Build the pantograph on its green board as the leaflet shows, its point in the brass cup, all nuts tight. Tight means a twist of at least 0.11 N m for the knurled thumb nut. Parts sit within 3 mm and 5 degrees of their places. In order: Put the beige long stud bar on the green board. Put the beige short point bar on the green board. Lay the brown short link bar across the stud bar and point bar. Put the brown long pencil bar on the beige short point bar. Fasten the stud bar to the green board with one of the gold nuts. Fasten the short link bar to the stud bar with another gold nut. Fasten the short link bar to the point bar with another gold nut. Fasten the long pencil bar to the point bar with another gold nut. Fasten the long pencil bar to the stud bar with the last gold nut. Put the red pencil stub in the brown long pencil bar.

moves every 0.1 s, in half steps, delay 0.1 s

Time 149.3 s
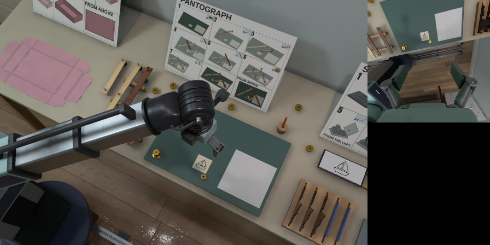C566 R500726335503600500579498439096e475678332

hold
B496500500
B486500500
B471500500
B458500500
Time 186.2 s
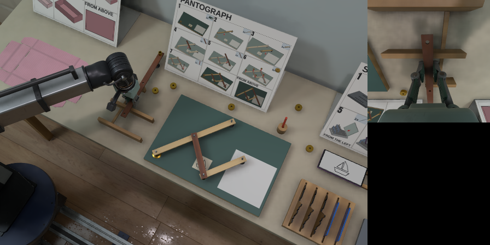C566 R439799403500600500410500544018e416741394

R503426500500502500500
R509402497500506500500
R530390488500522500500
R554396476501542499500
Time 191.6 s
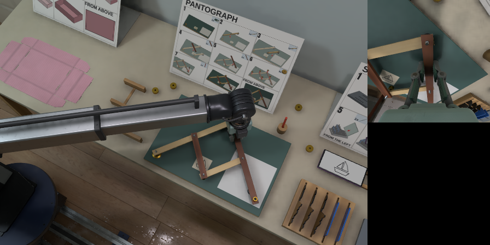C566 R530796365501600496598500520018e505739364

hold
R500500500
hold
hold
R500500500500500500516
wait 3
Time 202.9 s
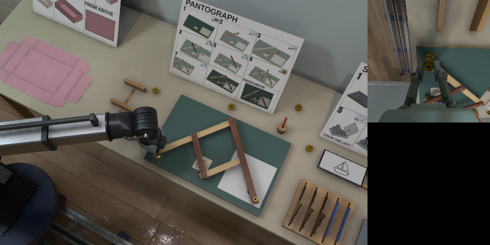C566 R462792353500600500550500586022e437735351

R500498500500664500500
R500498500500664500500
R500498500500662500500
R500498500500662500500
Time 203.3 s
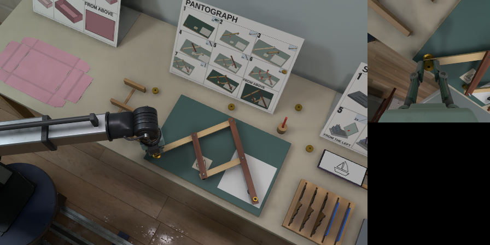C566 R462792353500600500600500504022e437735351

R501498501500664500500
R501498501500664500500
R501498501500656500500
R503498500500614500500
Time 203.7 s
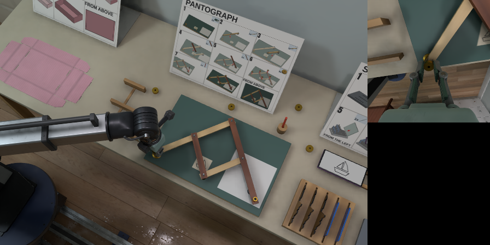C566 R462793353500600500565500424022e437736351

R503498500500566500500
hold
hold
hold
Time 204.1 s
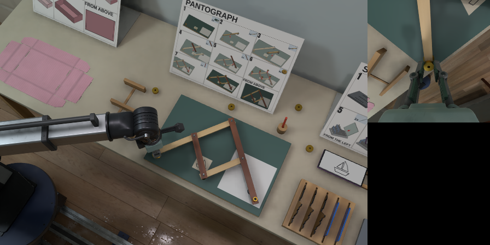C566 R462793353500600500532500405022e437736351

hold
R500500500
hold
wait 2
R501498499500450500515
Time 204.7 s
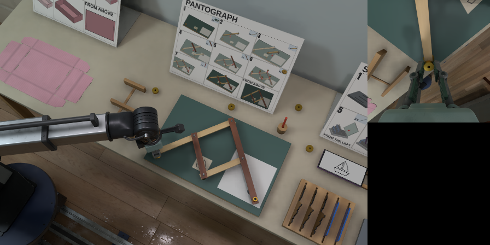C566 R462793353500600500531500405022e437736351

R503498500501400499511
R503498500501360499500
R500500500500344500500
R500500500500340500500
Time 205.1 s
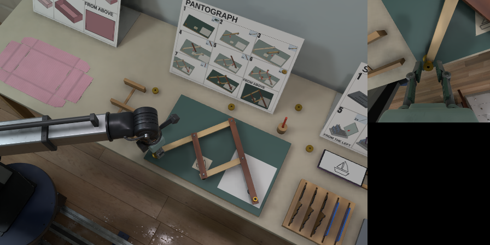C566 R462792353500600500574500433033e437735351

R500500500500338500500
R500500500500336500500
R500500500500336500500
R500500500500336500500
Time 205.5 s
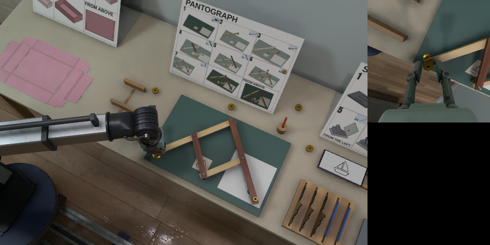C566 R462792353500600500599500515033e437735351

R500500500500336500500
R500500500500336500500
R500500500500336500500
R500500500500336500500
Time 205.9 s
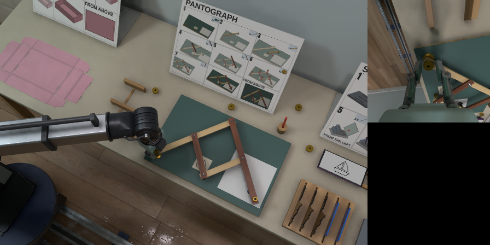C566 R462792353500600500539500592033e437735351

R500500500500336500500
R500500500500336500500
R500500500500336500500
R500500500500336500500
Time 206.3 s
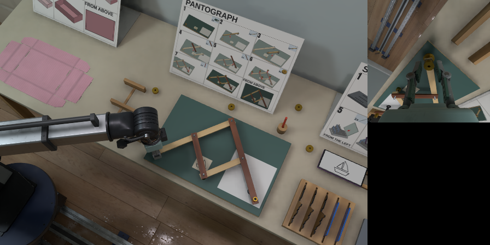C566 R462792353500600500453500588033e438735351

R500500500500336500500
R500500500500336500500
R500500500500336500500
R500500500500336500500
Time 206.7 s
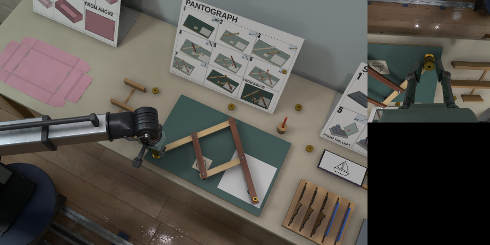C566 R462792353500600500402500518033e438735351

R500500500500336500500
R500500500500336500500
R500500500501346499467
R500500500501386499500
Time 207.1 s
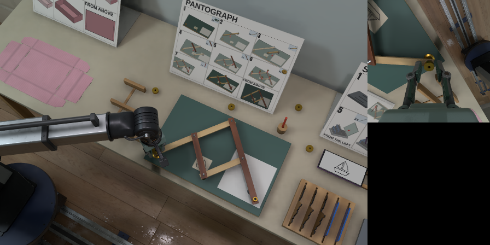C566 R462792353500600500424500435033e438735351

R500502500
R500502500500472500500
R500502500500498500500
R500502500500546500500
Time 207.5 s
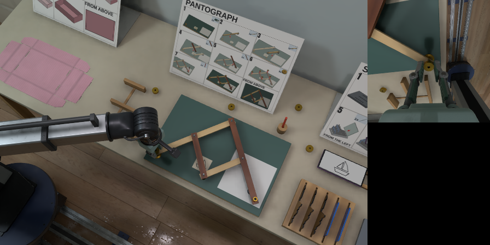C566 R462792353500600500445500416023e438735351

R500502500500598500500
R500502500500636500500
R500502500500654500500
R501502501500660500500
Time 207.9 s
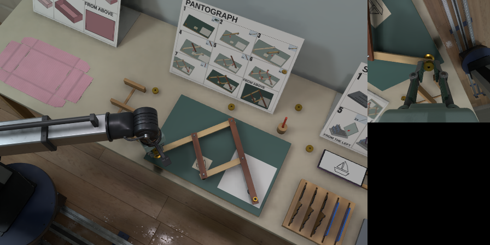C566 R462792353500600500407500463023e437735351

R501502501500662500500
R501502501500664500500
R503502500500664500500
R503502500500664500500
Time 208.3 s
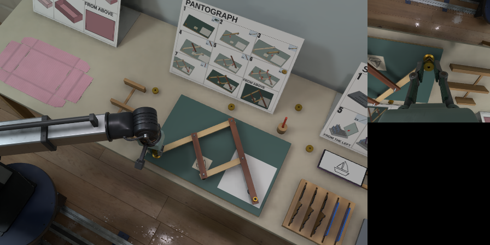C566 R462792353500600500408500539023e437735351

R503502500500664500500
R504502502500664500500
R504502502500664500500
R506502500500664500500
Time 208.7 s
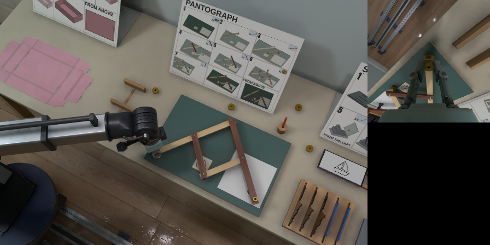C566 R462792353500600500484500599023e437735351

R504502499500664500500
R504500499500664500500
R504500499500664500500
R504500499499664499500
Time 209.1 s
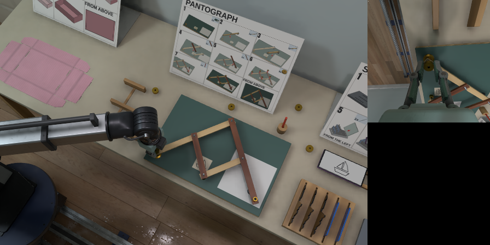C566 R462792354499600500568500574023e437735351

R504500499499664499500
R503500497499664499500
R503500497500664500500
R503500497500664500500
